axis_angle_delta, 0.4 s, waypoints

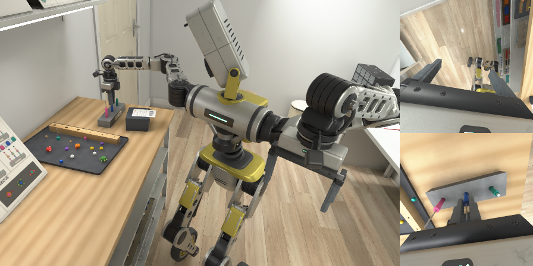R 28 -680 92, 0 0 -100, -88 -47 0, 13. L 384 348 374, 0 0 -100, 0 -100 0, 110. Base. Camera 859 404 742, -72 -46 -52, -58 81 10

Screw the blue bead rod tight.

right position: 0.0 0.0 -0.5; rotation: 0.00 0.00 -1.00 30.7; gripper: 1.0
left position: 0.0 0.0 0.0
base: 0.0 0.0 0.0
